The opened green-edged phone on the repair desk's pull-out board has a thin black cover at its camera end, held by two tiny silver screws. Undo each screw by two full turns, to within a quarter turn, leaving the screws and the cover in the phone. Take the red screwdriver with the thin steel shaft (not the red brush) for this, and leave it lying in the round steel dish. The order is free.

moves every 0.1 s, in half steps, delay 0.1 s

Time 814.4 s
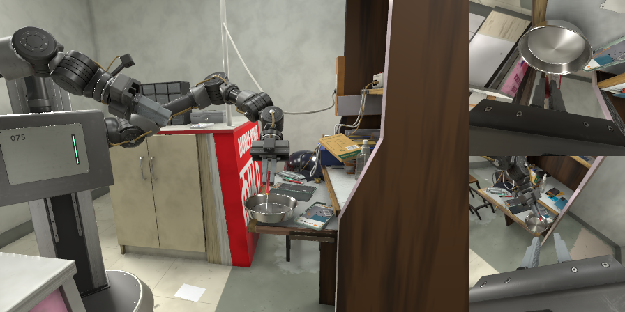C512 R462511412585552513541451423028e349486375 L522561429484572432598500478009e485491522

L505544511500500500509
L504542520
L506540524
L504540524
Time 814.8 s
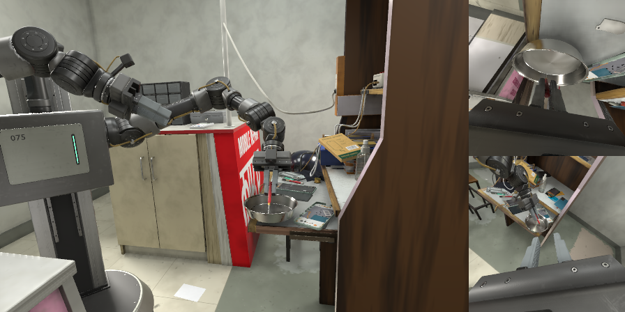C512 R462511412585551513541451423028e349486375 L523569431484572432598500478009e487495522

L504540520
L503536516
L503528512
L501516506
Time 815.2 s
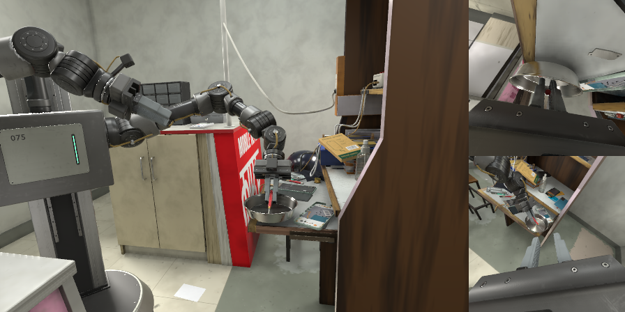C512 R462511412585552513541451423028e349486375 L524577435484572432598501478009e488500524

hold
hold
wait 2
L500500500500500500519
hold
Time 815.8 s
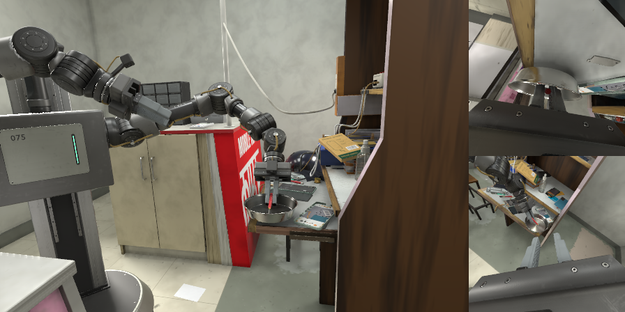C512 R462511412585551513541451423028e349486375 L524578436484572432598500478009e488500524

hold
hold
L500496500
L500476504
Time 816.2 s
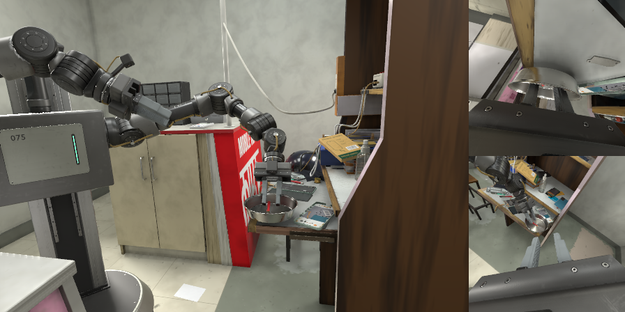C512 R462511412585552513541451423028e349486375 L524578436484572432598501478028e488500524

L502452510
L502426514
L502412519
L504410518
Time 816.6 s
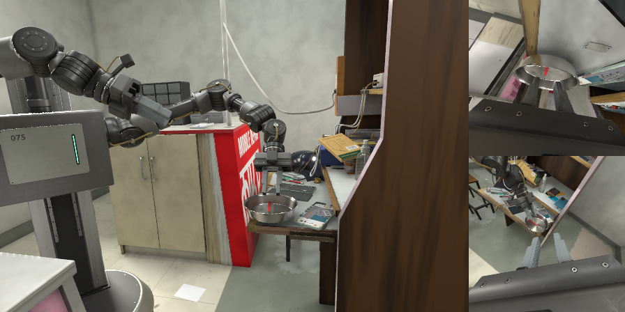C512 R462511412585552513541451423028e349486375 L525568438484572432598500478028e487497526

L503418516
L502432514
L501444513
L501466508
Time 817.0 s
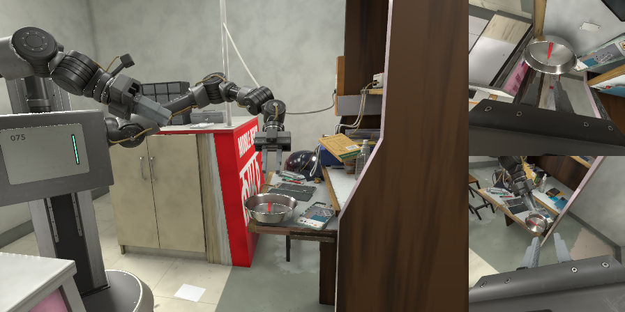C512 R462511412585551513541451423028e349486375 L525552441484572432598500478028e482489531

L501484502
hold
hold
hold
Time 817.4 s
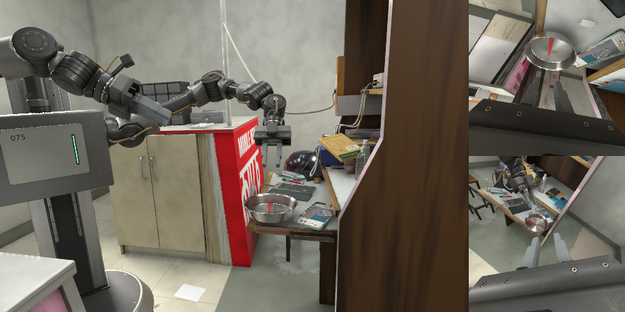C512 R462511412585552513541451423028e349486375 L526550442484572432598501478028e482488531

hold
hold
hold
hold
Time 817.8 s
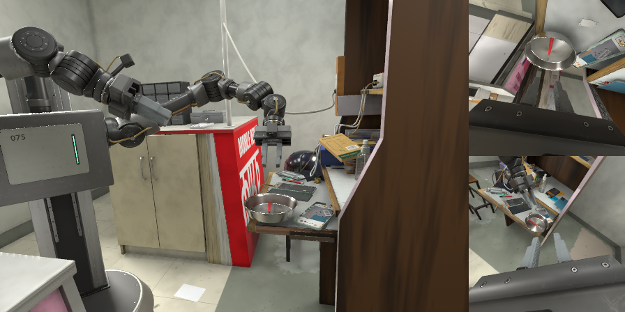C512 R462511412585552513541451423028e349486375 L525550442484572432598500478028e482488530

hold
hold
hold
hold
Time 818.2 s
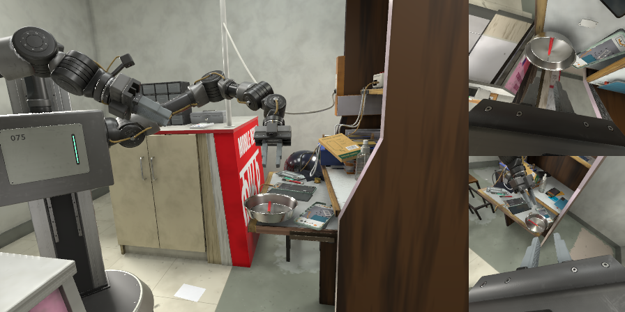C512 R462511412585552513541451423028e349486375 L525550442484572432598501478028e482488531

done
